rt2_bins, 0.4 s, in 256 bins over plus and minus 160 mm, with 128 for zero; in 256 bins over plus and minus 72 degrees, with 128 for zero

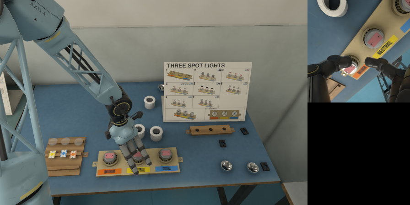R 484 -129 85, 0 -2 -100, -82 -57 1, 26, tips 0 -26 158, 30 124 157, 0 23 160, -30 121 160. Base. Camera -16 -194 873, 69 -7 -72, -8 -100 2

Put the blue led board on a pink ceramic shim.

0 136 219 128 128 129 169 212 128 128 128 128 128 128 128 128 128 128 129 128 128 128 128
